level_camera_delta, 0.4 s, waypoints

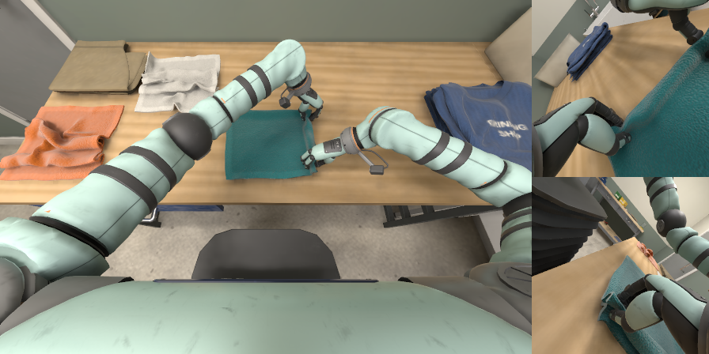R 134 468 222, -14 99 1, -99 -14 0, 2, tips 14 35 102, 18 50 105, 4 50 104. L 129 468 392, -10 100 0, -100 -10 0, 0, tips 13 -36 102, 17 -49 104, 3 -49 104. Base. Head 0 57. Camera 1286, 0 93 37, 100 0 0

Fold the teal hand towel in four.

R498490500500500500498t504531480i498476488m500489495 L497491500500500500499t505469480i500524487m501512494 B500500500 E499500
